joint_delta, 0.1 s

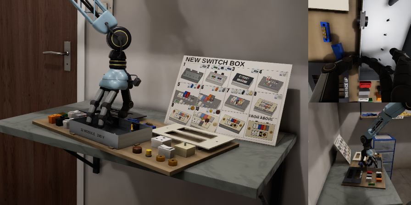R joints -5 54 -37 98 39 45 142, 696 -258 51, -5 -3 -100, -97 22 4, 12, tips 0 -19 175, 30 94 176, 0 16 176, -30 95 176. Torso joints 528. Camera -355 -970 374, 86 46 -20, 48 -88 4

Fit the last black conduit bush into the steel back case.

R500500500500501499500501t500499500i500500500m500501500r500500500
